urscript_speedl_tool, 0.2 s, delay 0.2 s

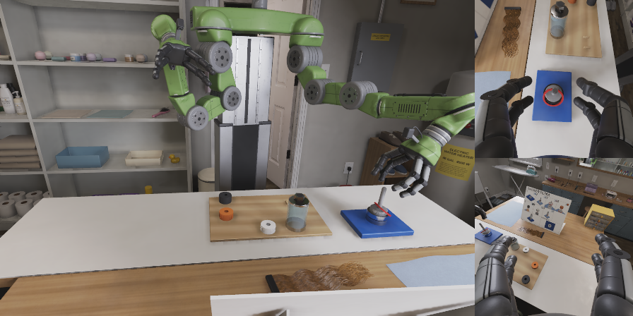R -141 57 739, 37 45 -81, -86 -15 -48, 126, tips 18 -74 147, 18 74 147, -18 74 147, -18 -74 147. L 433 324 648, -59 81 -7, -16 -3 99, 69, tips 18 43 147, 18 -43 147, -18 -43 146, -18 43 146. Base. Camera 468, 1 38 93, 100 -3 0

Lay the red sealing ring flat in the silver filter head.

speedl(in_tool([-0.001, 0.002, -0.001, 0.00, 0.00, 0.00]), a=5) # right
rq_move(0) # right
set_thumb([0.000, 0.000, 0.000]) # right
set_index([0.000, 0.000, 0.000]) # right
set_middle([0.000, 0.000, 0.000]) # right
set_ring([0.000, 0.000, 0.000]) # right
speedl(in_tool([-0.005, 0.004, 0.003, 0.00, 0.00, 0.00]), a=5) # left
rq_move(114) # left
set_thumb([0.000, 0.000, 0.000]) # left
set_index([0.000, 0.000, 0.000]) # left
set_middle([0.000, 0.000, 0.000]) # left
set_ring([0.000, 0.000, 0.000]) # left
set_base([0.000, 0.000, 0.00])
